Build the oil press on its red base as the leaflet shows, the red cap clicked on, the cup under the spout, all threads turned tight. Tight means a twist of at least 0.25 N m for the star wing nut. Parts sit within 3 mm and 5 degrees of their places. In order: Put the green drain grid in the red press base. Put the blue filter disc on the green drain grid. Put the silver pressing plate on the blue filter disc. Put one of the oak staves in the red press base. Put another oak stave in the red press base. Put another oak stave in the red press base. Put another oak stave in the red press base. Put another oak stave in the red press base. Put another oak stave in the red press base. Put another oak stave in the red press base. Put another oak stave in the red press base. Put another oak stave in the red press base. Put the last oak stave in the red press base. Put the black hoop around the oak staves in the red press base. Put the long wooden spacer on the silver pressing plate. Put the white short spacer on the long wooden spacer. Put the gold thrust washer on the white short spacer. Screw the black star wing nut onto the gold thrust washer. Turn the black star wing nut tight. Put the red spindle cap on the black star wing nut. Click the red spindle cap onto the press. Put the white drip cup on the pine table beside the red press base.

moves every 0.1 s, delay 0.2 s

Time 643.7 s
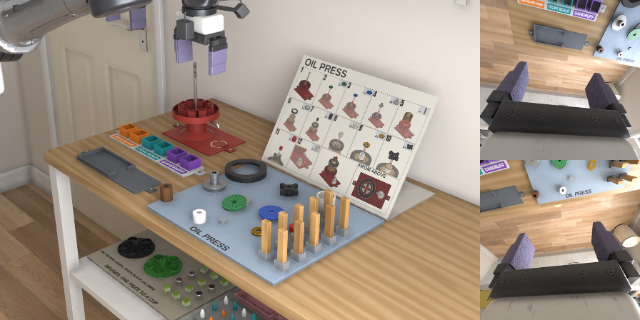C526 R485620605500600500568500426094e457560530 L436618679500600500568500427094e376582734

hold
B500499505
B500495518
B500491535
B500487550
B499484560
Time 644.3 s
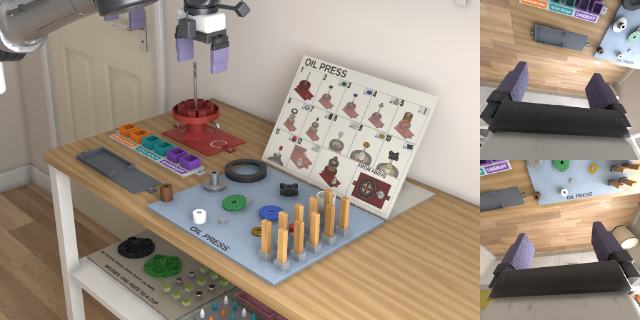C526 R487620612500600500572500430094e462560535 L434618683500600500572500430094e371582734

B498483565
B498484565
B497485560
B497488549
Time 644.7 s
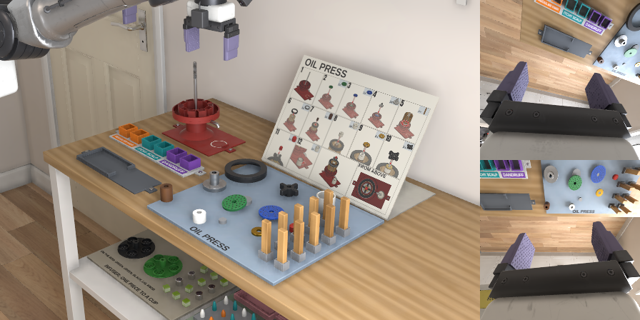C526 R490620634500600500583500445094e481560554 L425618694500600500583500445094e353582732

B498491534
B499496517
hold
hold
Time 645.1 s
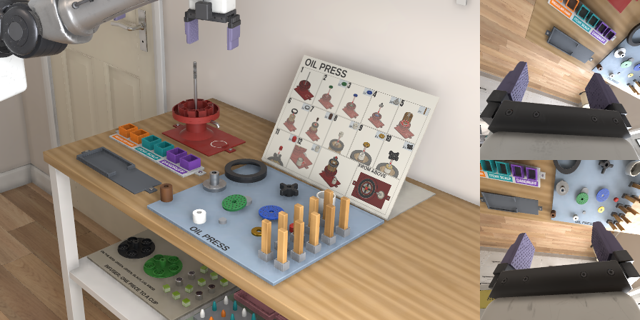C526 R490620646500600500589500454094e489560566 L418618699500600500589500454094e343582729

hold
hold
hold
L494500497500501500500
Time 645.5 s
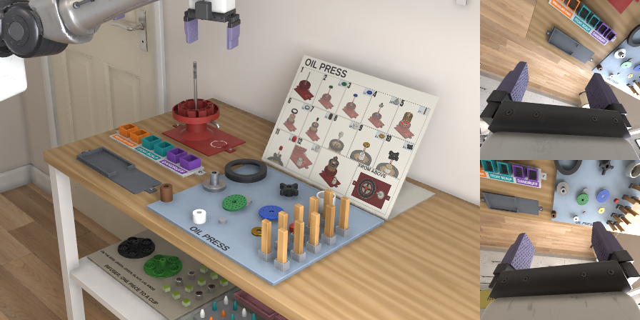C526 R490620646500600500589500454094e489560566 L418618699500600500589500454094e343582729

L487500494500502500500
L479500491500504500500
L473500488500506500500
L471500487500506500500
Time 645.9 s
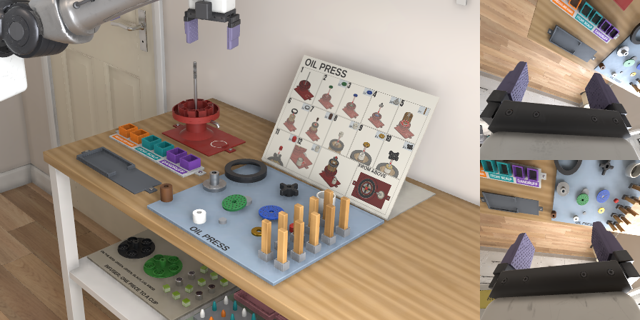C526 R490620646500600500589500454094e489560566 L413618696500600500587500451094e340582731

L472500487500506500500
L479500490
L486500494500502501500
L493500497
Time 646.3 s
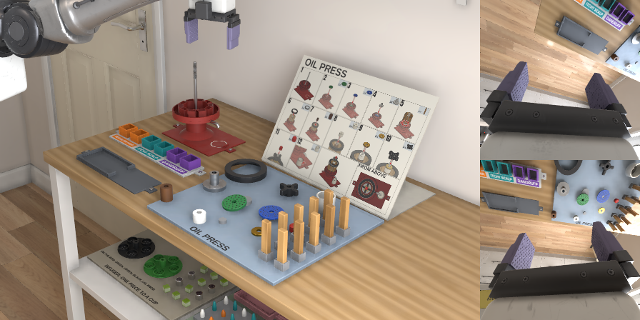C526 R490620646500600500589500454094e489560566 L402618691501600500583500445094e332582733

hold
hold
hold
hold
R501500499
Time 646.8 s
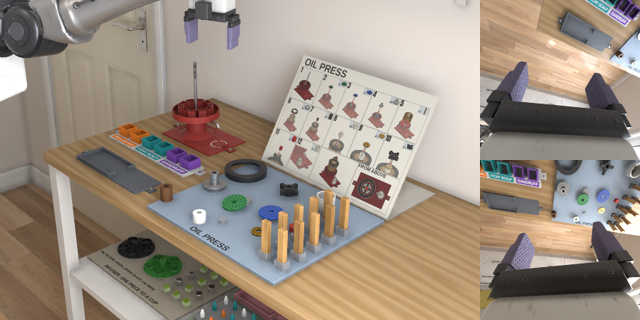C526 R490620646500600500589500454094e489560566 L400618690500600500583500444094e332582734

R503501497500501499500
R505501495500502499500e498499495
R506502493500503498500e497498494
R508502492501503498500e497500492
R510503490501504498500e497502490
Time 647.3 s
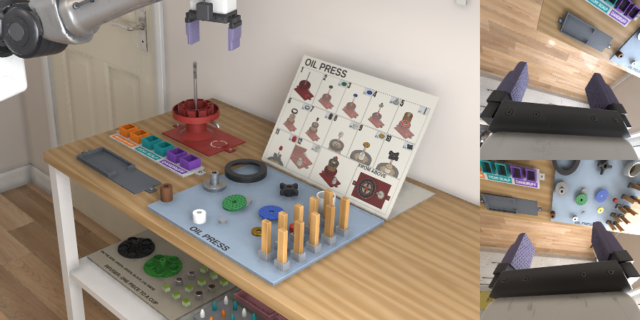C526 R491620645501600500588499452094e488560564 L400618690500600500583500444094e332582734

R511504488500505497500e497503488
R512506486500505497500e496502487
R513507485501505497500
R513507483501506497500
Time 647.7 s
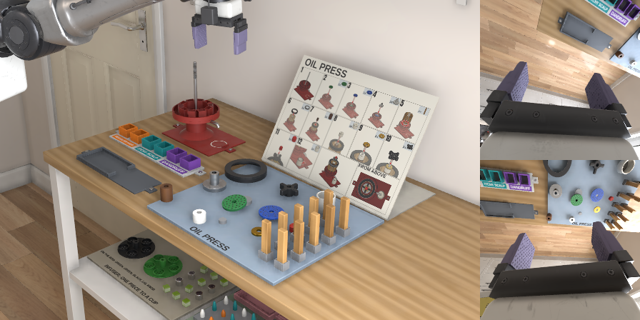C526 R496622640505600501585496447094e487561559 L400618690500600500583500444094e332582734

R513509482501506497500
R513510482501506497500e495507484
R512512481501507497500e495509483
R510513481501507498500e496513483
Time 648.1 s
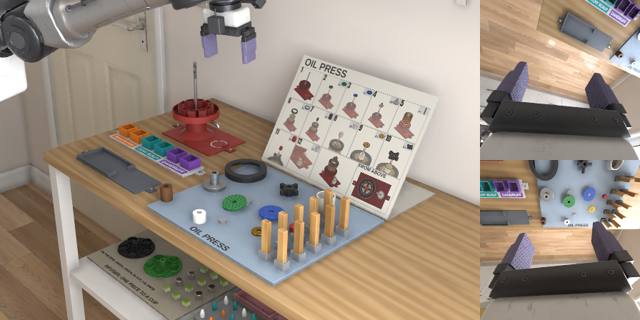C526 R502626633509600502579494440094e485564552 L400618690500600500583500444094e332582734

R509515482501506498500e496513484
R509516483501505498500e496514485
R507518484502505498500e496516486
R505519486502505499500e496516485
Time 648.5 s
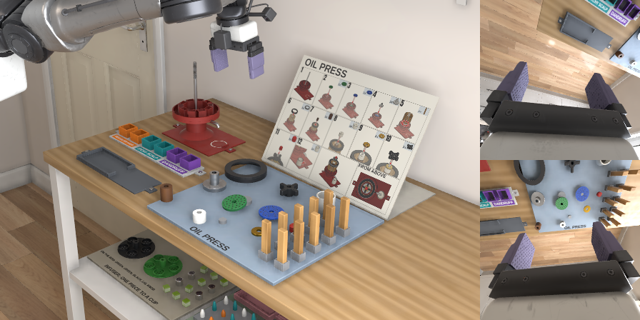C526 R506632625513599503573492432094e483569544 L400618690500600500583500444094e332582734

R504520488502505499500e497516488
R503520490502504499500e498518490
R501520491501503499500e498518490
R499520493501502500500e499518493
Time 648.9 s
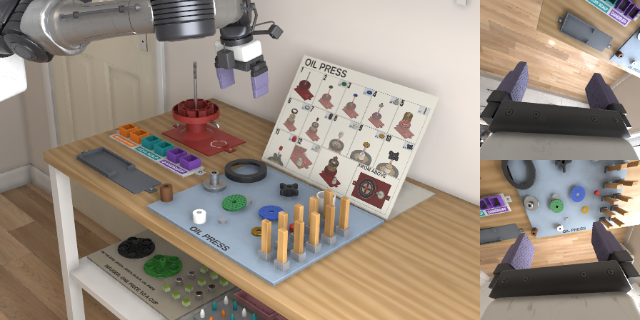C526 R508640619515599505568494427094e482577539 L400618690500600500583500444094e332582734

R498520496502502500500e499517494
R498519498502502499500e499516494
R497518498502501500500e499516495
R496517500502501500500e500515498
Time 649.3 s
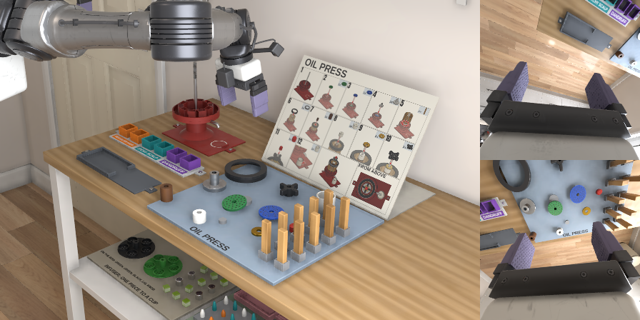C526 R508649616515599507565495424094e481584536 L400618691500600500583500444094e332582734

R496516502e501514498
R496515502501500500500e501514499
R496513503e501511499
R496511503501499500500e501510500
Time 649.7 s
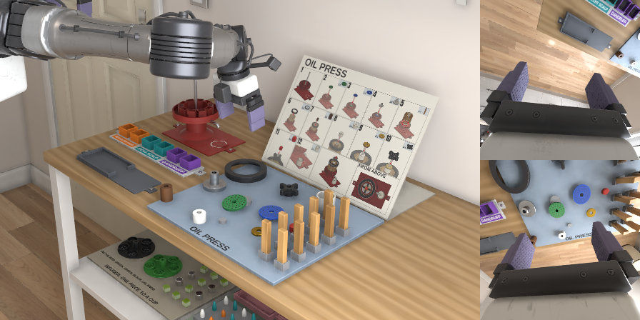C526 R506656616516598509564497423094e481591535 L400617690500600500583500444094e332582734

R496509503e501509500
R497508503501500500500e501506500
R498507502501500500500e501507500
R498505502501500500500
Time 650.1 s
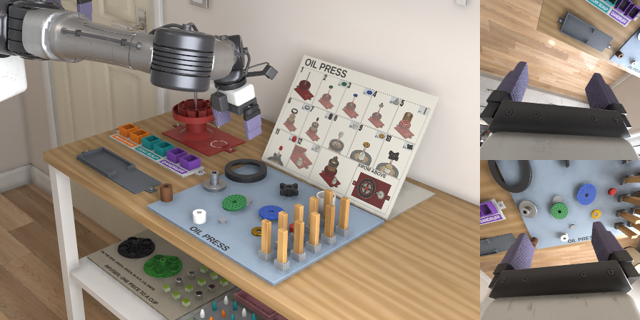C526 R505661618516598511565498424094e482594536 L400617690500600500583500444094e332582734

R498503501
R499502501
hold
hold
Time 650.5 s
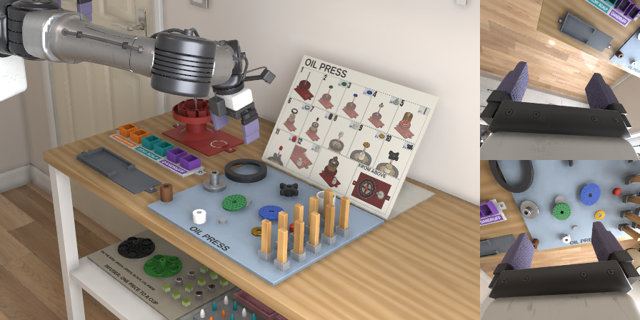C526 R504663618516598512565499424094e482596536 L400618690500600500583500444094e332582734

R500500499500500500476
hold
R500504500
R500520500
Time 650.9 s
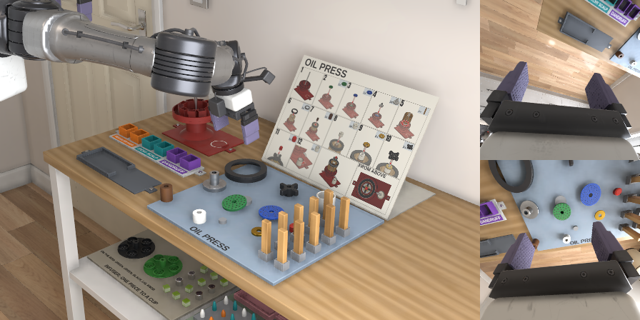C526 R504663618516598512565499424094e482596536 L400618690500600500583500444094e332582734

R500537500
R500548499
R500552499501499499500
R500549499
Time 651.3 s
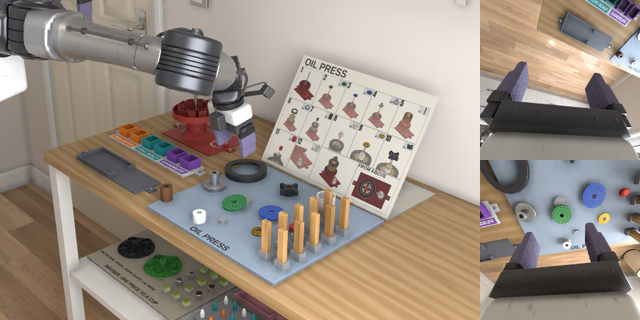C526 R504677618516598512565499424070e485596540 L400618690500600500583500444094e332582734

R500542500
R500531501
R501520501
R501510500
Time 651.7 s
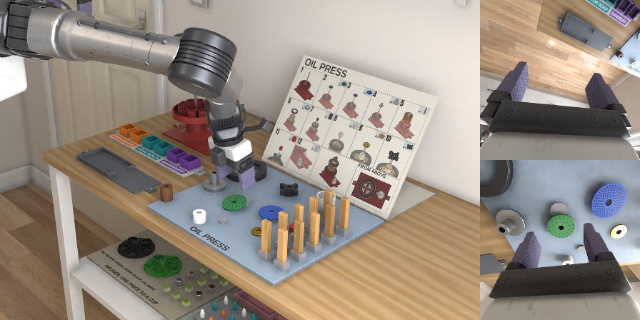C526 R504696618516598513565499424070e490600549 L400618691500600500583500444094e332582734

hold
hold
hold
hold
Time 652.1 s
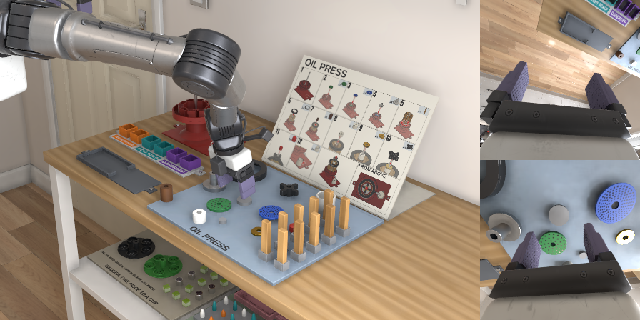C526 R504699618516598513565499424070e491600550 L400618690500600500583500444094e332582734

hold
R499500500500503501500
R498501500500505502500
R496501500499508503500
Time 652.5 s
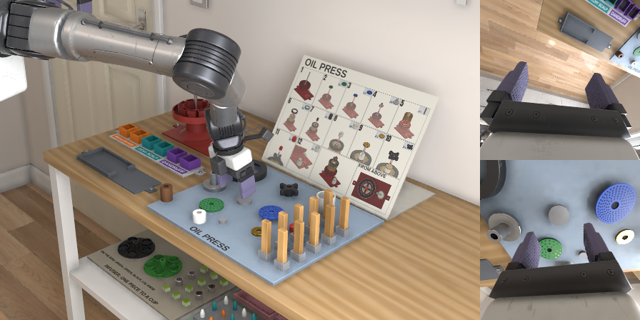C526 R504698618516598512564499423070e491600550 L400618690500600500583500444094e332582734

R494502499499511504500
R493502499499514505500
R492502499499515505500
R492502499499516505500
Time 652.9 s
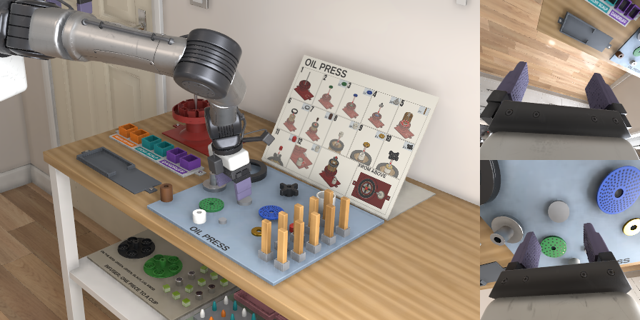C526 R502699618512599509551502414070e491601551 L400618690500600500583500444094e332582734

R492503499499516505500
R492503499499516505500
R492502499498516505500
R493502499498516504500
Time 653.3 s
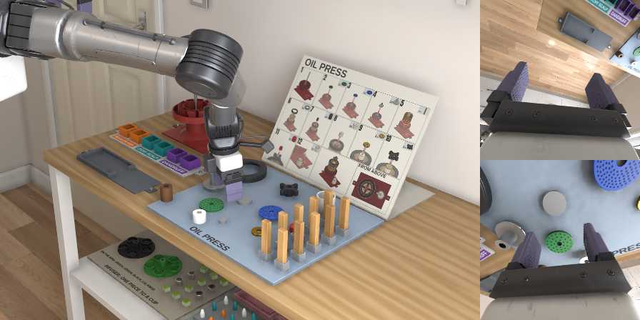C526 R498700618506600505529503404070e492601553 L400618690500600500583500444094e332582734

R493504499498515504500
R494511499498511503500
R496517500499507502500
R498518500
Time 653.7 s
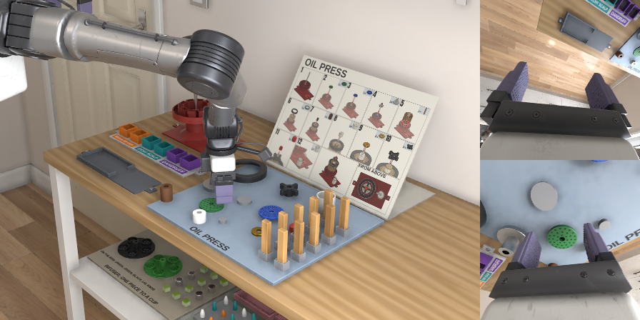C526 R495703617501600501508501400070e493603555 L400618690500600500583500444094e332582734

R499515500500501500500
R500509500
hold
hold
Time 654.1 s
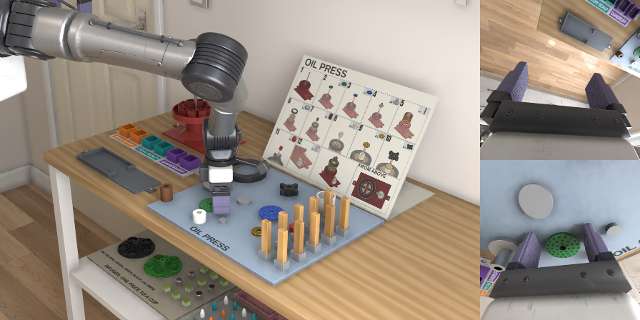C526 R495709617501600501504501400070e494605559 L400618691500600500583500444094e332582734

R500500500500500500497
hold
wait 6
R500500500500500500496
hold
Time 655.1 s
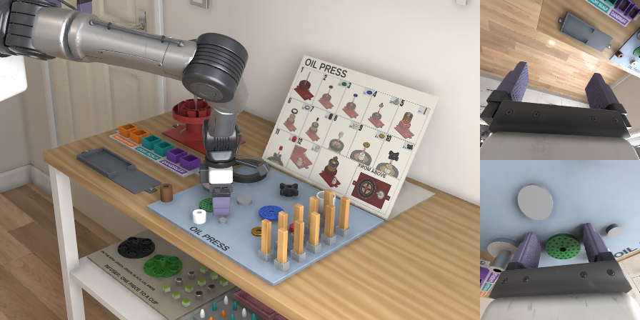C526 R495709617501600501504501400067e494605559 L400618690500600500583500444094e332582734

R500500500500500500497
hold
R500500500500500500497
hold
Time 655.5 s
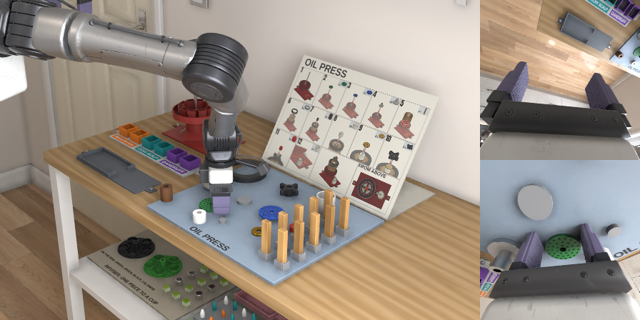C526 R495709617501600501504501400063e494605559 L400618690500600500583500444094e332582734

R500500500500500500497
hold
R500500500500500500497
hold
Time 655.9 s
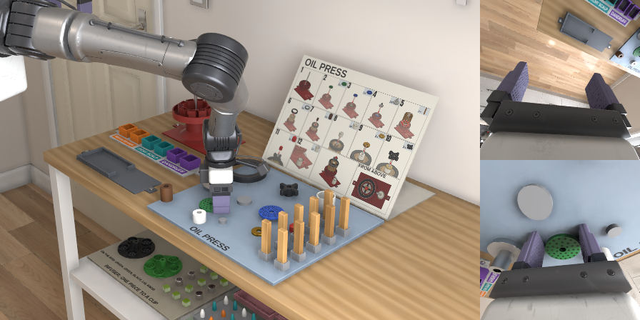C526 R495709617501600501504501400057e494605559 L400618690500600500583500444094e332582734

hold
R500500500500500500496
R500500500500500500508
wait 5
R500492500
R500483501
R499473507500503500500
R497466516500506500500
R496466530500507500500
